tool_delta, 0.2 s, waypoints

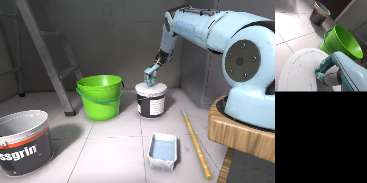R 83 299 974, 2 100 1, -95 2 -32, 0, tips 16 44 123, 24 53 125, 5 49 125, -10 42 60, -22 41 55. Camera 517, -1 34 94, 100 2 0

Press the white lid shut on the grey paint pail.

R500500514500500500500t499502500i499498500m501500500r500500500l501500499
